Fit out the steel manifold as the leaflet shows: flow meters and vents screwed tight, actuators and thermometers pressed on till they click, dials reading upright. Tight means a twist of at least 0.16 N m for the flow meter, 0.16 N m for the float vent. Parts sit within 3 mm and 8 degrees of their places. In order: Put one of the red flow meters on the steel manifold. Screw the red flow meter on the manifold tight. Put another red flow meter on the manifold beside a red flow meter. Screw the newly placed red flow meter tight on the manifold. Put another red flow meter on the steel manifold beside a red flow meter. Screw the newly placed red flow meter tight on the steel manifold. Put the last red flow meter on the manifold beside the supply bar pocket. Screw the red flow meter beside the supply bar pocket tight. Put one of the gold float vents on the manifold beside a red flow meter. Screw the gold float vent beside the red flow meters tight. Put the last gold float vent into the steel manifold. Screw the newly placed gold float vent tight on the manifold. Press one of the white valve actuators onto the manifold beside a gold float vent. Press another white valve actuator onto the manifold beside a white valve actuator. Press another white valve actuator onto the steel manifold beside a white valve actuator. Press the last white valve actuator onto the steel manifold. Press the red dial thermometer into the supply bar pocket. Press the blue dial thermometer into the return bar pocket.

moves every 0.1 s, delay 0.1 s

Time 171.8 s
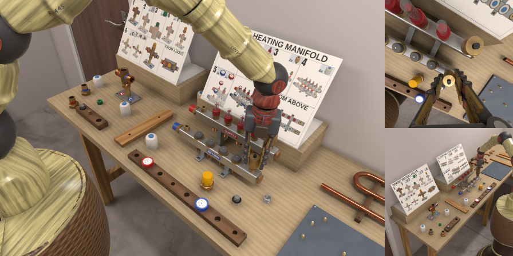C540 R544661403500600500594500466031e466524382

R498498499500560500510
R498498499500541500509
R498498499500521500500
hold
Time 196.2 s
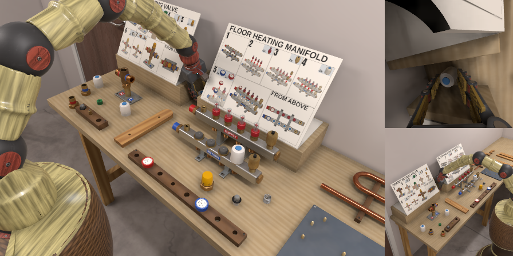C540 R509681521523594524423533445046e443553434

R499459498
R497444496500501500500
R490436489500502500500
R482437479500503500500
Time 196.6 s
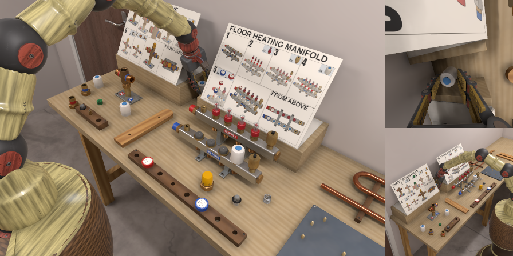C540 R508665520524594525423533446045e440545430

R475444467500503500500
R471454457499504501500
R472465448499504501500
R476473442499504501500
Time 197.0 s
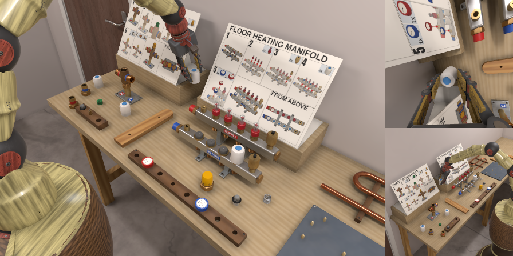C540 R498644506525594524420534450045e430527417

R484481436499504501500
R492487433499504501500
R502492431498504501500
R511495432498504501500
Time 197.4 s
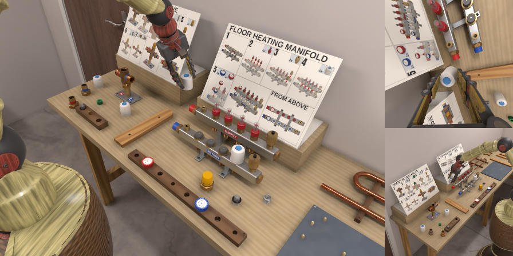C540 R493637478526594523417534455045e419514394

R520499433499504500500
R527501436499505500500
R533504438499505500500
R537509442499505500500
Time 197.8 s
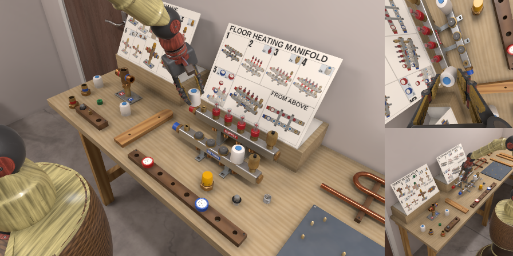C540 R500638455526594521415533459045e418511385

R540517446499504500500
R539524452499504499500
R531529464499504499500
R520530476499505499500
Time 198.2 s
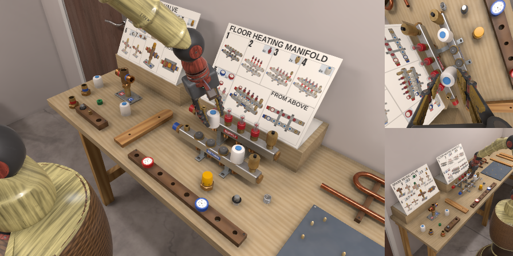C540 R516646435527594519413532463045e425513381

R509523488
R502514495
R499505498500501499500
hold
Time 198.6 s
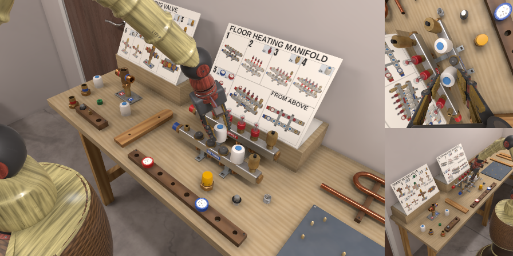C540 R519654431528594518412532466045e432517382

hold
hold
hold
R501499495499500501500
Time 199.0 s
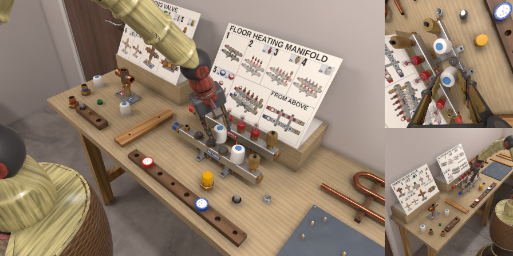C540 R520655430528594518411533467045e432517382

R503499490499500502500
R506499484499499503500
R507499482498499504500
R506500484
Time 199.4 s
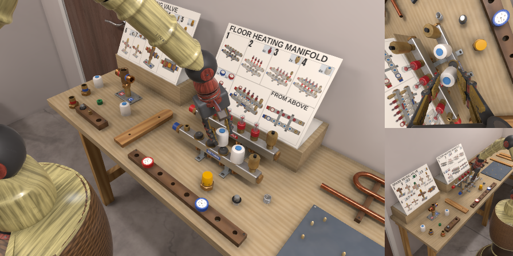C540 R521655426525595517411529466045e434517381

R503501490499500502500
R500502496
R498503499
R498505500
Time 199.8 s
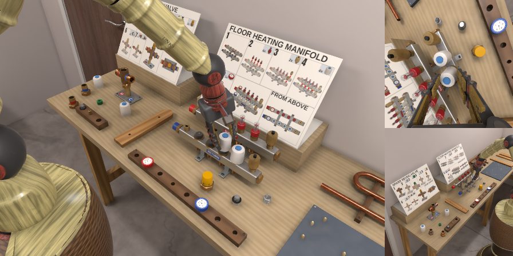C540 R523657423522596515410526465045e437518381

R499506499
R499506499
R499507499
R498509499
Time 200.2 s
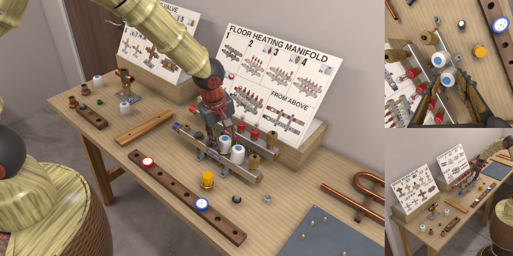C540 R523660423522596515410526465045e438519381

R498511499500500500490
R498512499
R498514499
R499514499
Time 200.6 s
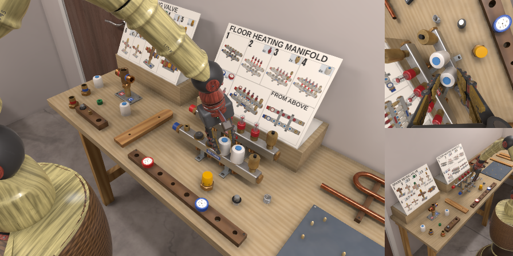C540 R523661423522596515410526465045e440521382

R499513499
R499507499
R499501499
R499497498
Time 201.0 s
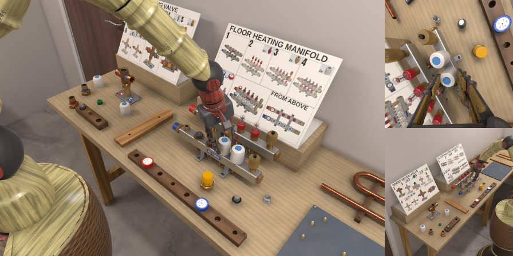C540 R523661423522596515410526465045e440521382

R499495498
R499494498
hold
hold
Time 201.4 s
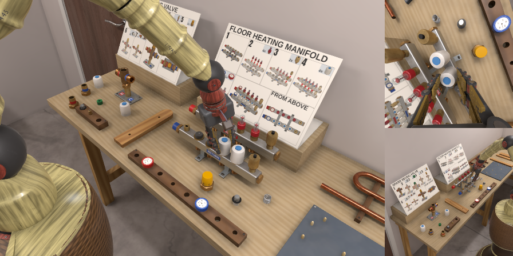C540 R523661423521597515410525465045e439520382

R499497498500500499515
R499500498
hold
hold
hold
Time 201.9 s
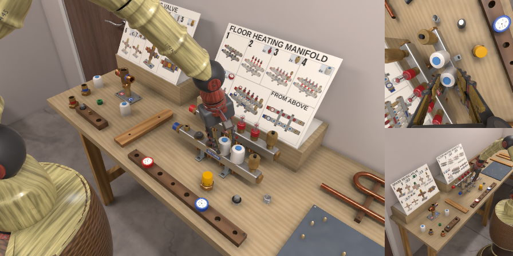C540 R523661423521597515410525465046e439520382

R499499500
hold
hold
hold
